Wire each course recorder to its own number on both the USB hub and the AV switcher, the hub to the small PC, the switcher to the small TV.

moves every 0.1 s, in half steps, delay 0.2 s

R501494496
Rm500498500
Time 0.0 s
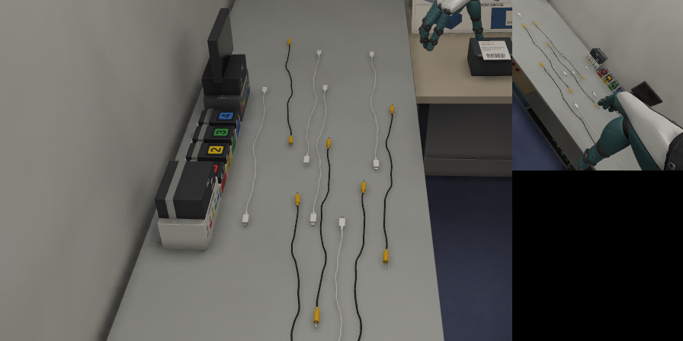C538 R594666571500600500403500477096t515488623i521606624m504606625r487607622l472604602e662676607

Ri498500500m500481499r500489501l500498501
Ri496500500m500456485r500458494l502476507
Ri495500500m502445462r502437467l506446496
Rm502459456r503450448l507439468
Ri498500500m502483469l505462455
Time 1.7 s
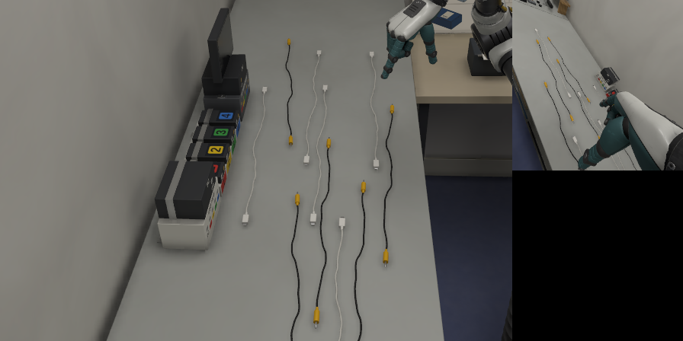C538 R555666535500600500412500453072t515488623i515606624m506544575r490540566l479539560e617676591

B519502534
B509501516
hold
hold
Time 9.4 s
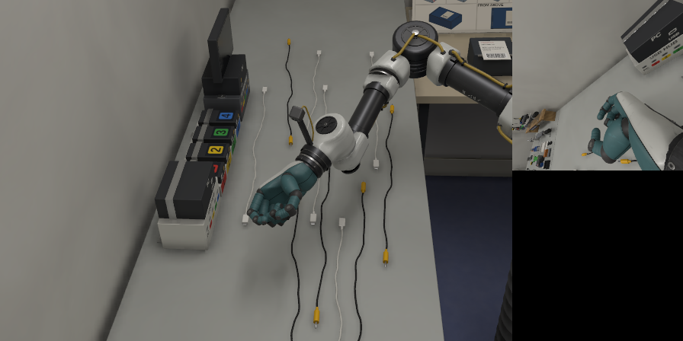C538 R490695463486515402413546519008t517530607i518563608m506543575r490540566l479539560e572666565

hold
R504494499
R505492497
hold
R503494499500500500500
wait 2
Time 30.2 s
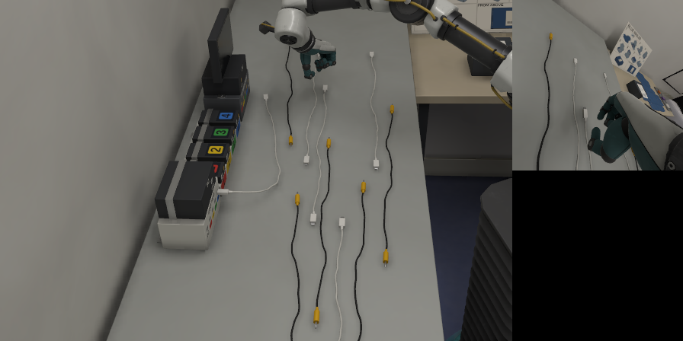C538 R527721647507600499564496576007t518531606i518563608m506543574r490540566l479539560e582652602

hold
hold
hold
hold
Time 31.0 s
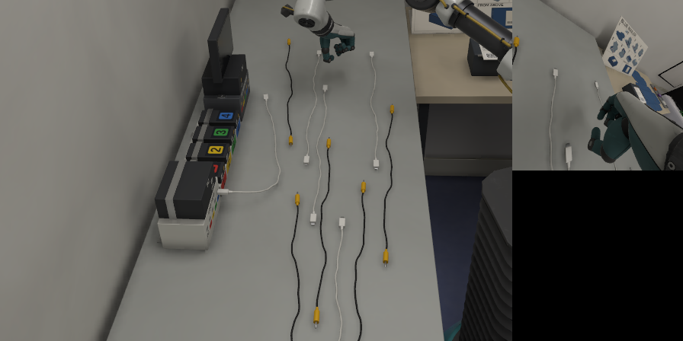C538 R537720658507600499568496573007t518531606i518563608m506543574r490540566l479539560e587652609

R497496495501510509500t500499500i500501500
R493498496502524520500
R487500494503536530500
R485500493502544534500
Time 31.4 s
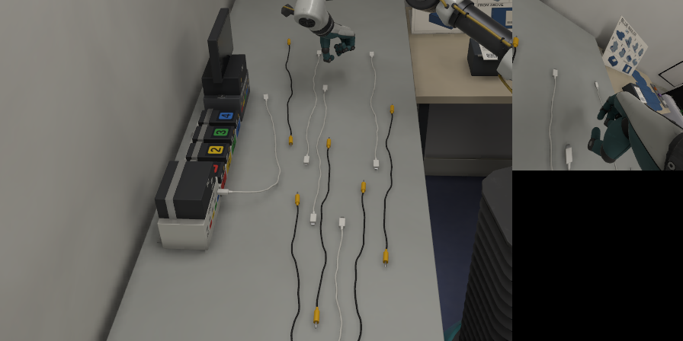C538 R535720658502600499574499568008t518531606i518564608m506543574r490540566l479539560e587652609

R482500490501548536500
R482500490500552538500
R480502489499552535500
R480502489497552535500
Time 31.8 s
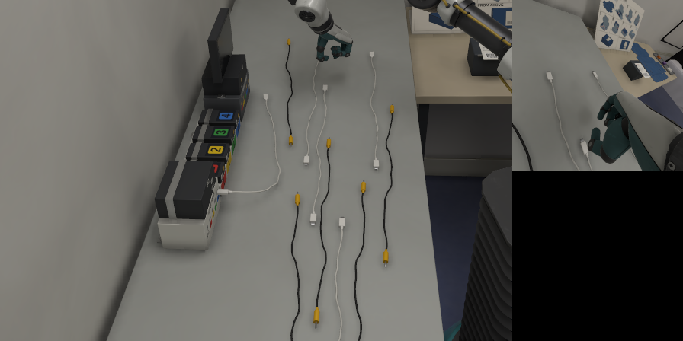C538 R531721657481598503588516545008t518531606i518564608m506543574r490540566l479539560e589653611

R480502489496554532500
R480502489494554532500
R480502489493554529500
R480502489491554529500
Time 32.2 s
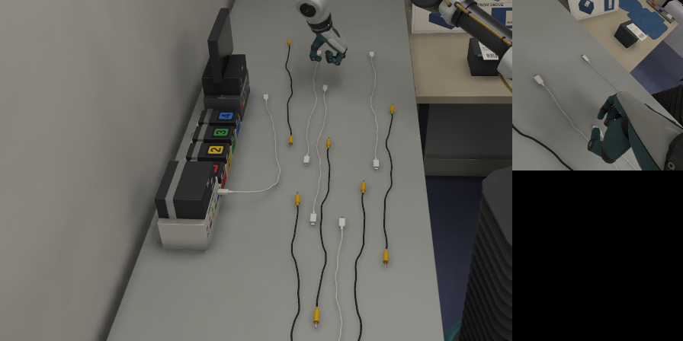C538 R525722656460591514592540507008t518531606i518564608m506543574r490540566l479539560e591654613

R480500489490554526500
R480502489490556526500
R478502489488556524500
R478502489486556523500
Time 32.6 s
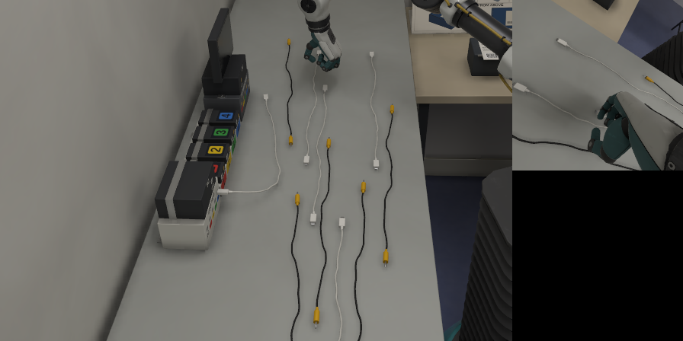C538 R521723655452584524581553475008t518531606i518564608m506543574r490540566l479539560e592655614

R478500489487556521500
R478502489485558520500
R478502489483556520500
R476502490483558520500
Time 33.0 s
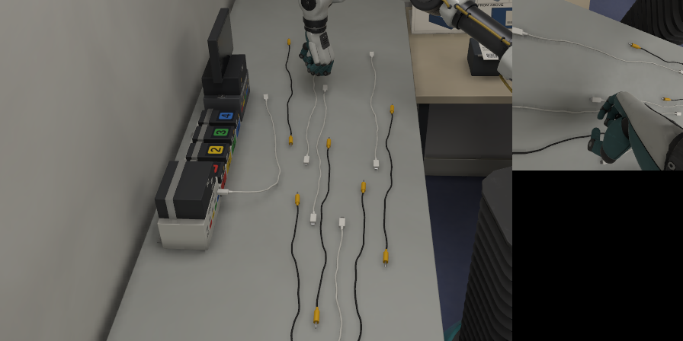C538 R515724654451579536556560443008t518531606i518564608m506543574r490540566l479539560e592657615

R476500490482556517500
R476500490480556517500
R476500490481556515500
R475500492479558514500
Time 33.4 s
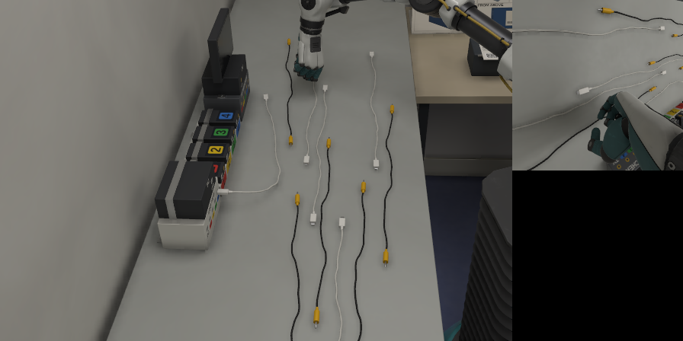C538 R510725652458579545521556420008t518531606i518564608m506543574r490540566l479539560e592659616

R475500492479556514500
R477500493477554514500
R478500491475554513500
R477500493475554513500
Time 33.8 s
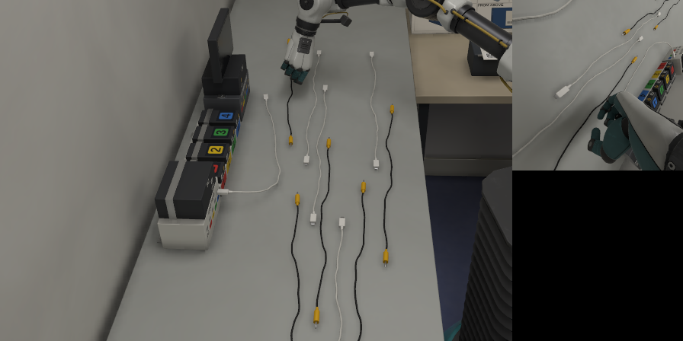C538 R504726651470583547477542412008t518531606i518564608m506543574r490540566l479539560e591661616

R477502493473554512500
R477500495472554510500
R478500495472554510500
R477500495472554510500
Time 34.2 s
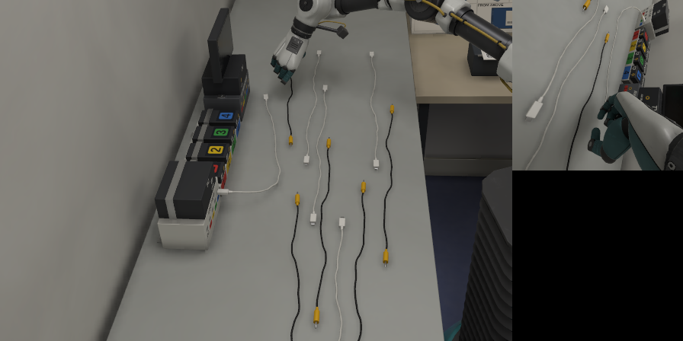C538 R500727650479589541447525419008t518531606i518564608m506543574r490540566l479539560e590663616

R478502495470554509500
R478502495468552509500
R478502495468552509500
R480504496466552508500
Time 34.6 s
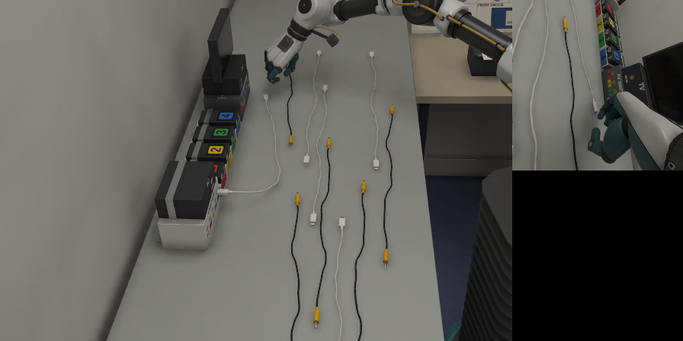C538 R495729650487595529419506442008t518531606i518564608m506543574r490540566l479539560e588665615

R480506496466552508500
R480508496467550506500
R484512497473542506500
R489512496480532504500
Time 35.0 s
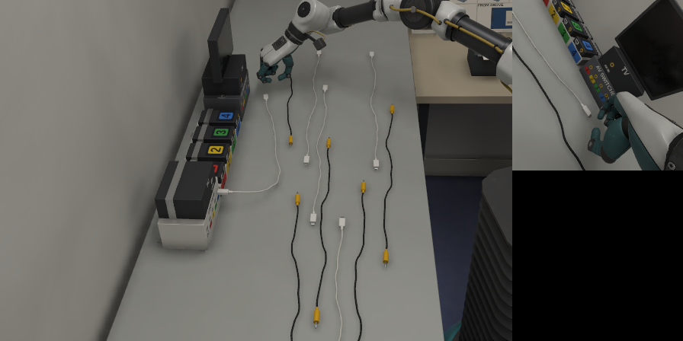C538 R490731649489599507403491478008t518531606i518564608m506543574r490540566l479539560e587668615

R497506497489518503500
hold
R503494497
R503494497500500500500
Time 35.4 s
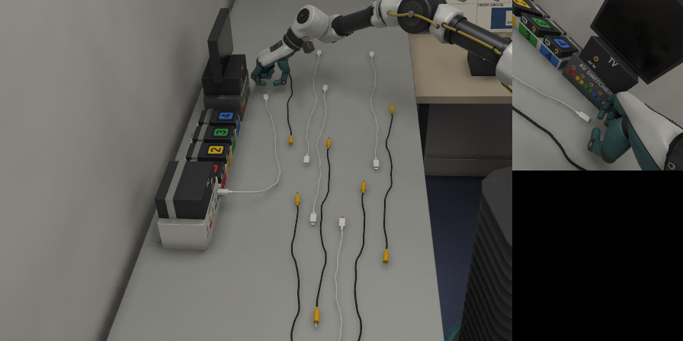C538 R488733648488599499401488494008t518531606i518564608m506543574r490540566l479539560e586669614

R503496497
hold
hold
hold
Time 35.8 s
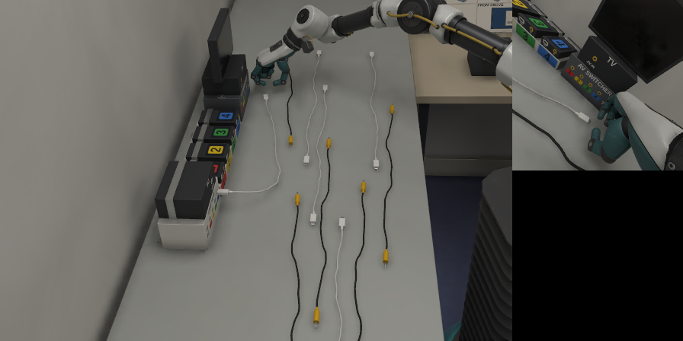C538 R488733648488599499401488494008t518531606i518564608m506543574r490540566l479539560e586669614

hold
hold
R506494496
hold
R508494496
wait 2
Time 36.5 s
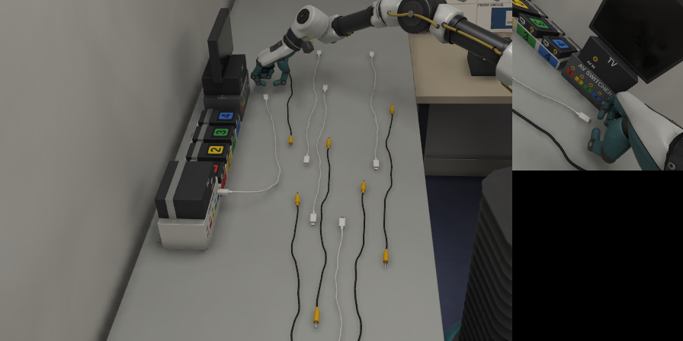C538 R488733648488599499401488494008t518531606i518564608m506543574r490540566l479539560e586669614

hold
R500502481
R495508465
R491516449
R490522446
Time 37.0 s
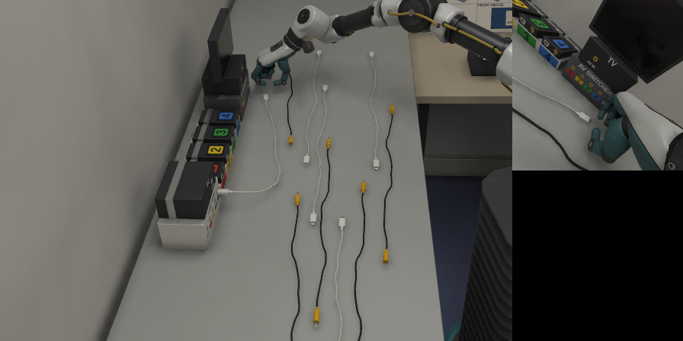C538 R488734646488599499401488494008t518531606i518564608m506543574r490540566l479539560e586667614

R493526456
R497524472
R502514488
hold
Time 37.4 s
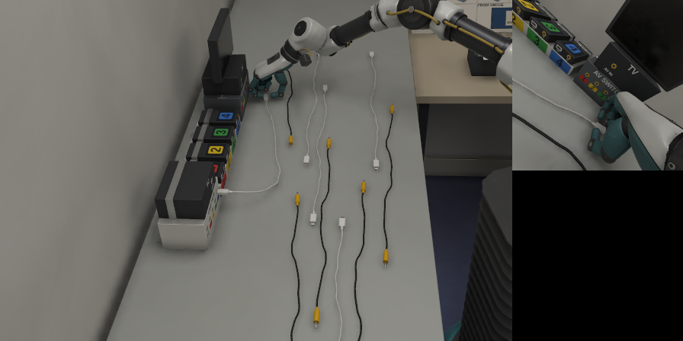C538 R485739638488599499401488494008t518531606i518564608m506543574r490540566l479539560e585666612

hold
Rt500504501i500495500
R503498497501498498500
Ri501495500
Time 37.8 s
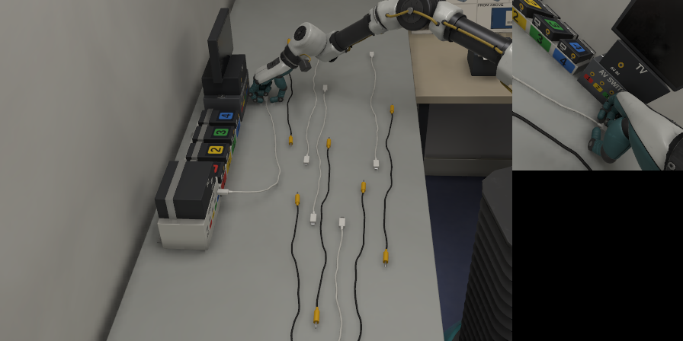C538 R485740637488599499401488494006t517532605i518563608m506543574r490540566l479539560e585666612

R503498499500500500500i501495500
Rt500501501i501495500
Rt500501501i500495500
Rt500502501i500495500
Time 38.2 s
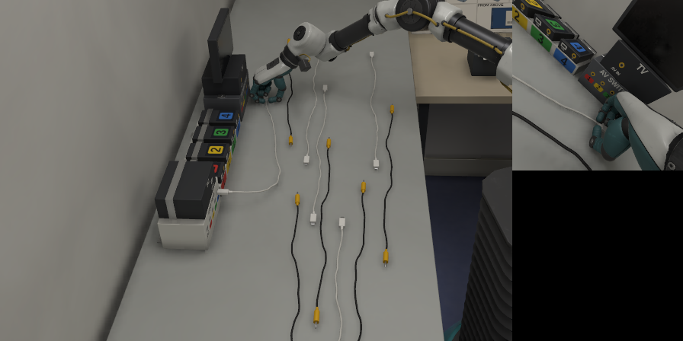C538 R485740637488599499401488494000t517536606i519556608m506543574r490540566l479539560e584666612

Rt500502500i500495499
Rt500503501i501495499
Rt500501499i500497498
R503498497t500503498i501495497m500500498r500500498l500500498
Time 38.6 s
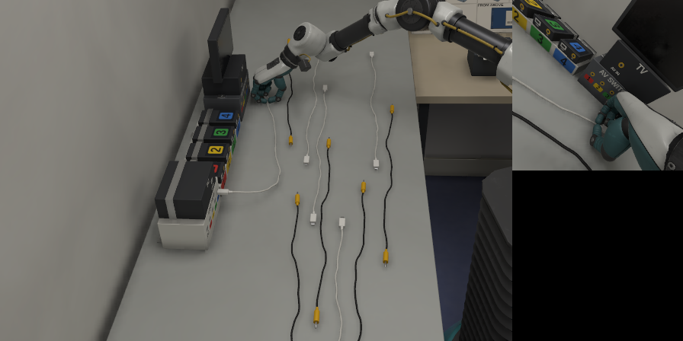C538 R485740637488599499401488494000t517538606i519553609m506543574r490540566l479539560e584666612

Rm500500497r500500497
Rl500500497
Rm500500498r500501498
Rm500500498r500501498l500501498
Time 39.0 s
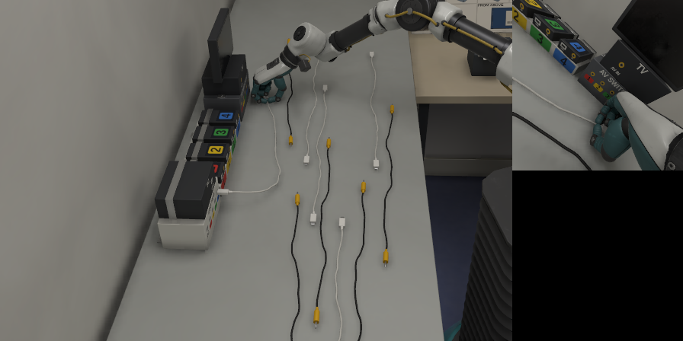C538 R485740637488599499401488494000t517538606i519552608m506543571r490540563l479539557e584666612

hold
R503494497
R503490497
R508478496m500500499
R514464494r500500499l500500499
R528456490m500500498r500501498l500500498
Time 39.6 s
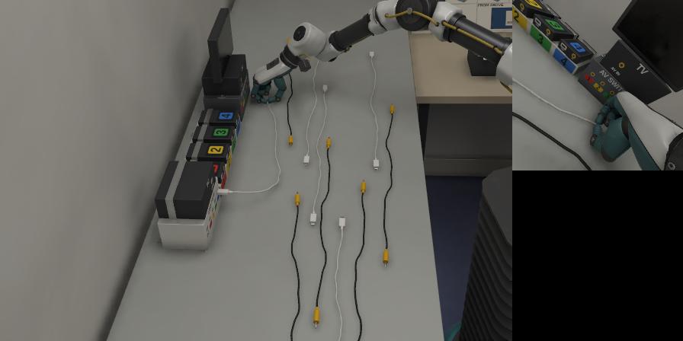C538 R485739636488599499401488494000t517537606i519552608m506543570r490541562l479540556e585665612

R545460485m500500497r500501497
R555470480l500501498
R557480479m500501498
R555490478
